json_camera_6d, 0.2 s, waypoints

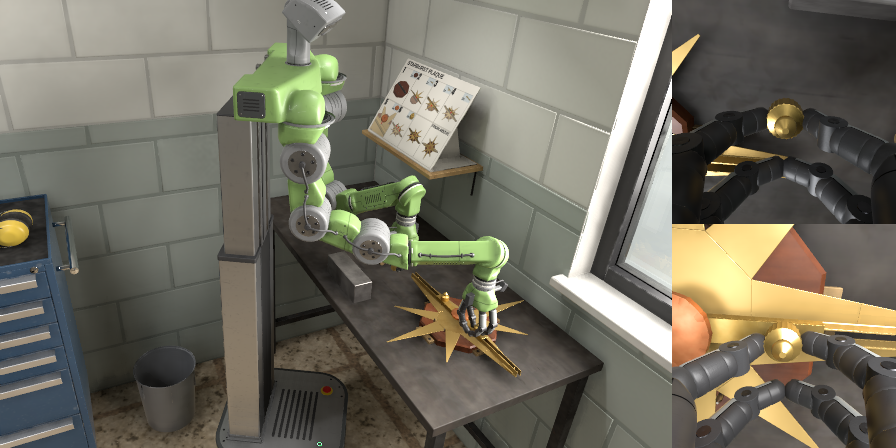R 386 295 1554, -5 88 48, 52 43 -74, 20, tips 18 -18 147, 18 18 146, -18 7 143, -18 -7 143. L 202 125 1744, -5 88 48, -50 -44 75, 18, tips 18 17 146, 18 -17 146, -18 -5 142, -18 6 142. Base. Camera 1864, 5 -88 -48
{"right": {"position": [0.386, 0.295, 1.554], "rotation": [0.851, -0.215, 0.480, 0.523, 0.431, -0.735], "gripper": 0.020, "thumb": [0.018, -0.018, 0.147], "index": [0.018, 0.018, 0.146], "middle": [-0.018, 0.007, 0.143], "ring": [-0.018, -0.007, 0.143]}, "left": {"position": [0.202, 0.125, 1.744], "rotation": [-0.863, 0.202, -0.463, -0.503, -0.435, 0.747], "gripper": 0.018, "thumb": [0.018, 0.017, 0.146], "index": [0.018, -0.017, 0.146], "middle": [-0.018, -0.005, 0.142], "ring": [-0.018, 0.006, 0.142]}, "base": [0.000, 0.000, 0.000]}

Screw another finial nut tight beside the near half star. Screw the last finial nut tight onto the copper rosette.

{"right": {"position": [0.386, 0.294, 1.554], "rotation": [0.851, -0.215, 0.480, 0.523, 0.430, -0.736], "gripper": 0.004, "thumb": [0.018, 0.003, 0.137], "index": [0.018, -0.012, 0.133], "middle": [-0.018, -0.011, 0.133], "ring": [-0.018, 0.011, 0.132]}, "left": {"position": [0.202, 0.125, 1.744], "rotation": [-0.863, 0.202, -0.464, -0.503, -0.436, 0.747], "gripper": 0.003, "thumb": [0.018, 0.000, 0.138], "index": [0.018, 0.007, 0.135], "middle": [-0.018, 0.006, 0.136], "ring": [-0.018, -0.005, 0.136]}, "base": [0.000, 0.000, 0.000]}
